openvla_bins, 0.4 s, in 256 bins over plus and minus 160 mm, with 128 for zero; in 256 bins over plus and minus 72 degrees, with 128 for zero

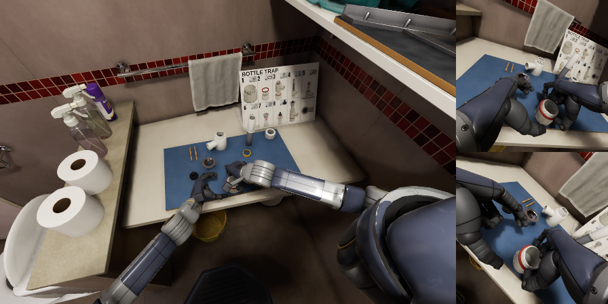R 23 124 749, -5 64 77, -48 -69 55, 34, tips 16 13 110, 15 80 110, 6 45 64, -10 42 58, -22 41 52. L -35 129 707, 74 2 67, 47 69 -54, 80, tips 15 1 124, 23 -94 126, 6 -94 125, -10 -40 66, -21 -39 60. Base. Head -14 52. Camera 1520, 0 -61 -79

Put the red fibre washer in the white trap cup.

127 127 127 128 128 128 93 128 122 130 127 133 130 128 128 128 128 128 128 128 128 128 128 128 128 128 128 128 213 128 128 128 128 128 128 128 128 128 128 128 128 128 128 128 128 128 128 128 128
